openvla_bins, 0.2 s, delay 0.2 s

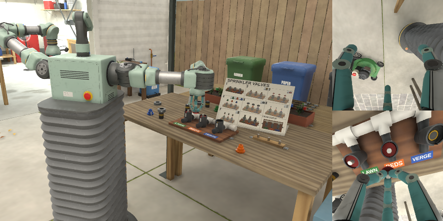R 174 -8 1618, -3 94 33, -2 33 -95, 7, tips 0 -10 146, 10 6 146, -11 7 147. L -703 -264 1758, -2 95 32, 97 9 -22, 142, tips 0 82 147, 71 -41 147, -71 -41 147. Base. Camera 644, 2 -95 -32

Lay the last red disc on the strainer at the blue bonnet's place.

158 136 116 128 128 128 0 128 128 128 128 128 128 128 128 128 128 128 128 128 128 128 255 128 128 128 128 128 128 128 128 128 128 128 128
